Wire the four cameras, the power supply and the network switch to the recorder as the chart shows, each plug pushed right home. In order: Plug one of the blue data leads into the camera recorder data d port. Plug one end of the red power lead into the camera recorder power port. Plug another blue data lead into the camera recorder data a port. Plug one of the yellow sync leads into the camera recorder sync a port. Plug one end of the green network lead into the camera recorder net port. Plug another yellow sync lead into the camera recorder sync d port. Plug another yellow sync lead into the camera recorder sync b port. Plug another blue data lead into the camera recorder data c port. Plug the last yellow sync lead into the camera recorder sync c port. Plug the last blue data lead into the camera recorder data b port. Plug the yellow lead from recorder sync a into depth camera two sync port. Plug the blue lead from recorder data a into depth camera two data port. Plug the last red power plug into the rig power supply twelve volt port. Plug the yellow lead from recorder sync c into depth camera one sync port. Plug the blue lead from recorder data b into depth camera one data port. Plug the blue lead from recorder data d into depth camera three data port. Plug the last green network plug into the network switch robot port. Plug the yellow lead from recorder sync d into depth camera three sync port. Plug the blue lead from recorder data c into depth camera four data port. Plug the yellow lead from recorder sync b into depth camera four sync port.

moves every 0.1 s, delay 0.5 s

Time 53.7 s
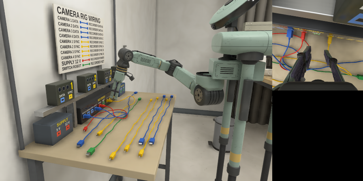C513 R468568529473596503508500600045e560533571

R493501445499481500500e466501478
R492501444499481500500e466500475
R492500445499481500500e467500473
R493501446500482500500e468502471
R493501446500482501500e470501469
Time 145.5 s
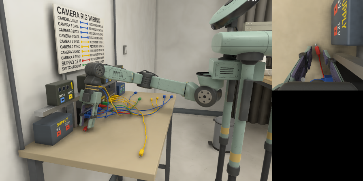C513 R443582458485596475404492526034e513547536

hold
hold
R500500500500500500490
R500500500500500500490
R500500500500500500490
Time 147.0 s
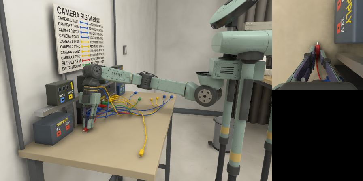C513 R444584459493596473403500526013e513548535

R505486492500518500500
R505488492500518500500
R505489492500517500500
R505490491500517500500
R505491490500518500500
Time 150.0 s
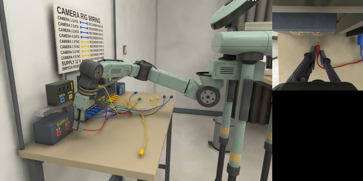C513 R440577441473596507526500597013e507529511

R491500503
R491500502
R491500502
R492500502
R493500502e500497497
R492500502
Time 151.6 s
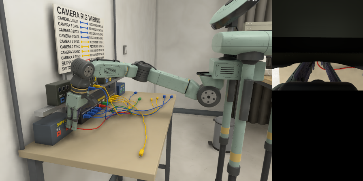C513 R433577443476597507526499597013e505530507

R500500500500500500509
hold
hold
R501499500
R504491499
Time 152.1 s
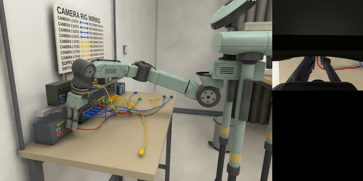C513 R433577443474596507526500597013e505530508

R509481497500499500534
R518478493500494500500
R526481489500488500500e507488510
R529488487500484500500e507490512
R529494486500482500500
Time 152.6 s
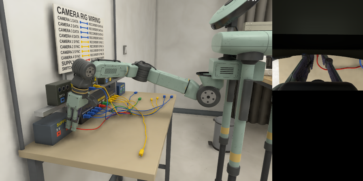C513 R433577443474596507526500597022e506530508

R529498486500481499500
R528499487500481499500
R528499487500481500500
R529499486500481500500e503500508
R528500487500482499500e503500508
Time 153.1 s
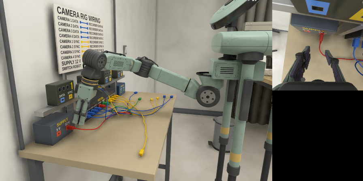C513 R445568438473596502507500600051e508524512

R528500487500482499500
R529501487500482499500
R529502487500482500500
R528502487499481500500e500505504
R528501487499481499500
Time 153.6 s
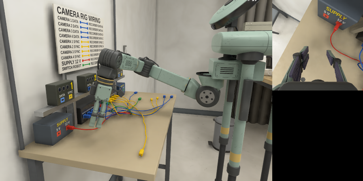C513 R461567430473596493472500596056e510525517

R529501488500482499500
R530502487500481500500
R529503487500481500500
R528504487500481499500e497504496
R527505487500482499500
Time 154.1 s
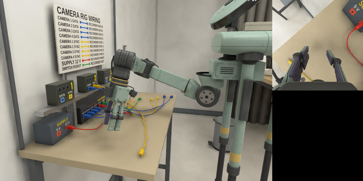C513 R476568423477596484441500581056e510527520

R527506487500482500500
R526509486500481500500
R523511487500482500500
R519511489500486500500
R513507493500491500500
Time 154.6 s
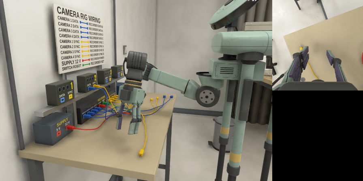C513 R492569417485596477417500556056e509530519

R507504496500495499500
hold
R500500500
hold
hold
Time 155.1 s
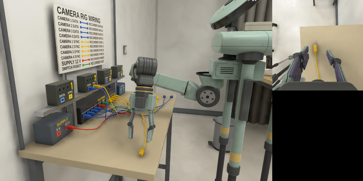C513 R504574410491596474404499529056e506535515

hold
R500507500500499500472
R500514501500498500500e500505504
R500517501500498500500
R501516501
R501515500500499500500
R500513500
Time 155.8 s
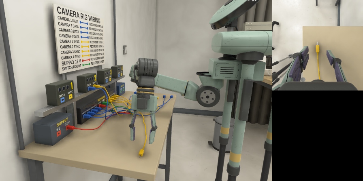C513 R505574410493596474403500526056e505536514

R500508500
hold
hold
R500500500500500500472
hold
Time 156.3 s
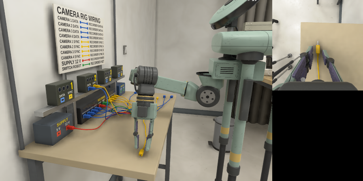C513 R505582410494596473403500523028e505540515

hold
hold
hold
hold
hold
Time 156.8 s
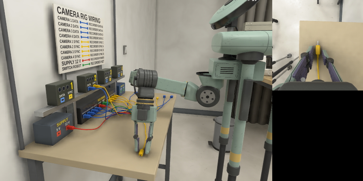C513 R505584410494596473403500523024e505541515

hold
hold
hold
R500490501500501500500
R499479501500503500500
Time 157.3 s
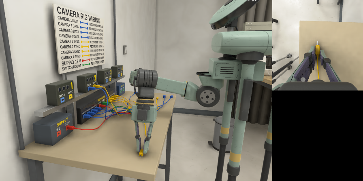C513 R505584410494596473403500523013e505541515

R492471504500509500500e504482502
R485469507500515500500e506478504
R481469510500518500500e507478504
R479470510500519500500e507479504
R479472511500519500500e507480502
R479473513500519501500e508480504
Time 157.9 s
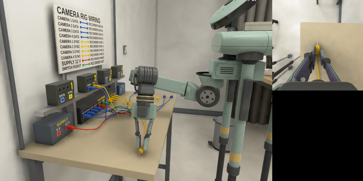C513 R505580410493596473403500525013e505539515

R478476515500518501500e509481505
R477478516500518500500
R476480518500518500500
R476481520500519500500
R476482521500519500500
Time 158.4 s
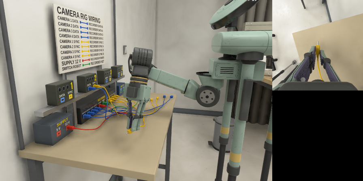C513 R495564415486596476416501554013e508528517

R475483521501518500500
R474484521501518501500e508487502
R474484522500519501500e508486502
R475485522500519500500e504492500
R475487521500518500500e497502496
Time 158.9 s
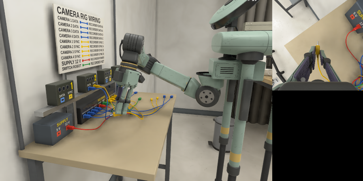C513 R483552424479596483439501579013e513520520

R473490519500518501500e496503495
R472493519501519501500
R472497517501519500500
R471503516500519500500
R470509513500518501500
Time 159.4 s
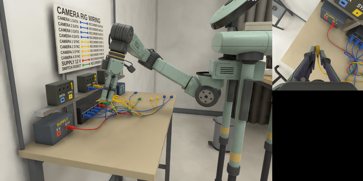C513 R469543436474596491470501595013e516514521

R470512512500517501500e496502490
R476511508500513501500e496501490
R483507506500509501500
R491504503500505500500
hold
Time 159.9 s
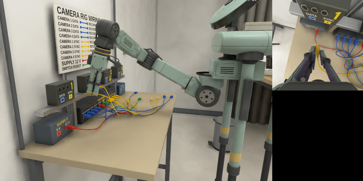C513 R454541446473596501504500600013e514515517

hold
hold
hold
hold
hold
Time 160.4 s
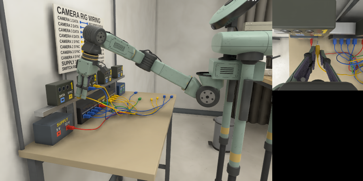C513 R443545450474596507526500597013e512516513

R496500501
R493500503
R492501503500500499500
R492500502
R492500502
R492500502
R491500502
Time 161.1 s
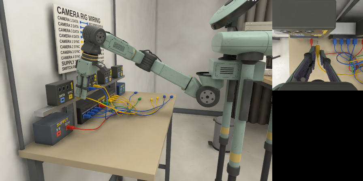C513 R442545450474596507526500597013e512516512

R490500503500500501500
R490500503
R490500503
hold
R494500502
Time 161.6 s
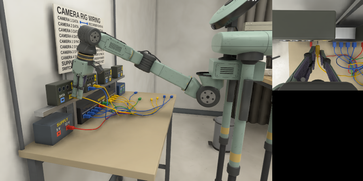C513 R438545451475597507526500597013e511517510

hold
hold
R498501501
R501500500
hold
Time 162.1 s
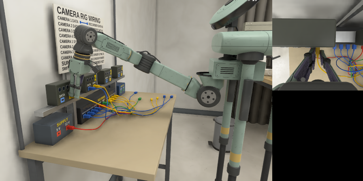C513 R435545452476597507526500597013e510518508

R501500500
hold
hold
R501500500500500499514
R501500500500500499509
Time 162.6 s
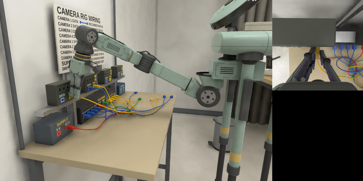C513 R435545452474596507525500597013e510518509

hold
hold
R502495500
R506485499e504489498
R516479501500502501534e507485503
R529479506500506501500e512485514
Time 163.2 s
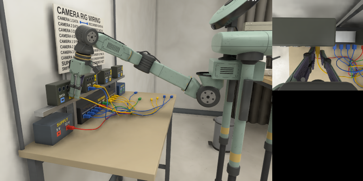C513 R436545452475596507525500597018e510518509

R539485513500509500500e516487525
R546491518500512499500e518488531
R548496523500513499500
R547500528500514499500
R543503534500514499500
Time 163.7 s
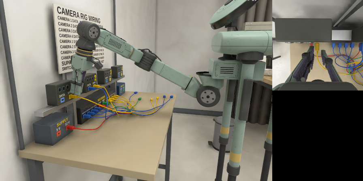C513 R439540452474596507527500596022e512514509

R537506538501514498500e526498536
R534508542500514498500e528499536
R532508544500514499500e530503537
R530509544500513499500e530505535
R530510544500513498500e532507533
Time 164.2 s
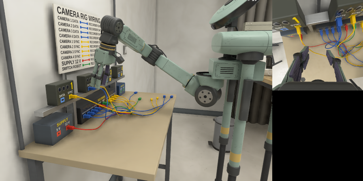C513 R462536462475596512546501589056e522509527

R530510545500514499500e533508531
R530510546500514499500e536509530
R529509545500514499500
R530509544501514499500
R531510545501514499500e548504522
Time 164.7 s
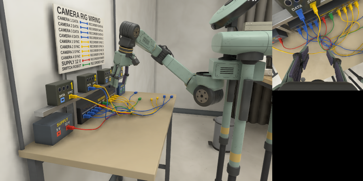C513 R480540484479596518567501575056e538510546

R529509544500513499500e554498517
R529509545500513499500e551503515
R529509544500513499500e547509513
R530510544500513499500e554502507
R530509543500513500500e553501502
